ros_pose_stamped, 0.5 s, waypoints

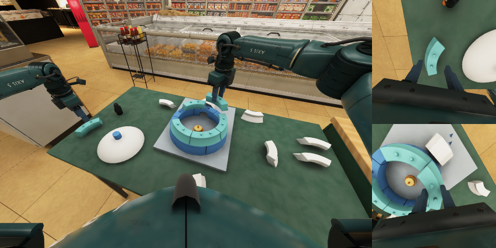R 583 -141 164, 0 -1 -100, 64 -77 0, 32. L 537 483 91, 1 0 -100, -57 -82 -1, 54. Base. Head 0 46. Camera 110 0 480, 70 0 -72, 0 -100 0
right_pose: {position: {x: 0.5829, y: -0.1407, z: 0.1643}, orientation: {x: 0.941, y: 0.338, z: -0.001, w: 0.003}}
right_gripper: {position: 0.0324}
left_pose: {position: {x: 0.5373, y: 0.4827, z: 0.0907}, orientation: {x: -0.955, y: 0.296, z: -0.004, w: 0.002}}
left_gripper: {position: 0.0544}
base: {forward: 0.0000, left: 0.0000, turn_left: 0.000}
head: {pan: 0.000, tilt: 0.799}

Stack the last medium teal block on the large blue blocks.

right_pose: {position: {x: 0.5834, y: -0.1426, z: 0.1541}, orientation: {x: 0.941, y: 0.338, z: -0.001, w: 0.003}}
right_gripper: {position: 0.0000}
left_pose: {position: {x: 0.5372, y: 0.4821, z: 0.0908}, orientation: {x: -0.955, y: 0.297, z: -0.003, w: 0.002}}
base: {forward: 0.0001, left: -0.0001, turn_left: 0.000}
